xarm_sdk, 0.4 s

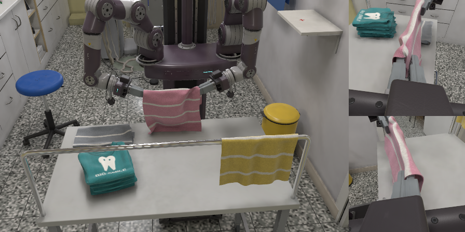R 322 -217 1003, 21 93 -29, 97 -17 16, 2. L 320 -2 1002, 19 -94 -30, -98 -15 -15, 10. Base. Camera 1493 -202 1696, -82 7 -57, 9 100 -1
right.set_servo_cartesian([322.1, -216.7, 1003.1, 151.2, -70.8, 107.6])
right.set_gripper_position(18)
left.set_servo_cartesian([320.3, -2.0, 1001.5, -152.9, -70.6, -106.9])
left.set_gripper_position(88)
base.move(0.0, 0.0, 0.0)

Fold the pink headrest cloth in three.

right.set_servo_cartesian([364.0, -218.0, 967.5, 140.2, -67.4, 119.1])
right.set_gripper_position(0)
left.set_servo_cartesian([361.9, -1.6, 965.6, -141.5, -67.5, -118.8])
left.set_gripper_position(42)
base.move(0.0, 0.2, 0.0)
